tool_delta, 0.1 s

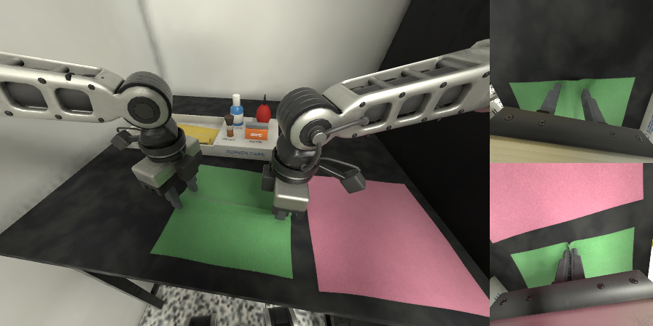R 74 309 192, -1 100 0, -18 0 -98, 2. L -131 300 229, 1 100 0, 44 -1 90, 40. Base. Head -5 42. Camera 1122, 0 67 74, 100 0 0

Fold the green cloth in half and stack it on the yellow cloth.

R500501503499500500502 L501501503500500500501 B500500500
